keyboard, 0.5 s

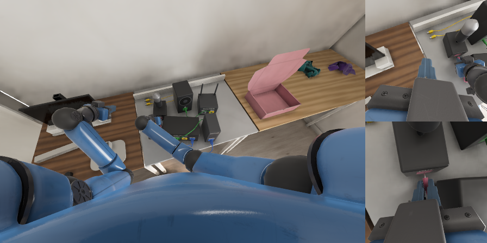R -160 729 412, 19 84 51, 96 -26 6, 11. L -358 510 365, 13 71 70, 96 9 -26, 0. Base. Camera 780, 0 87 49, 100 0 0

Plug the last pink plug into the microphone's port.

R> w5 x10
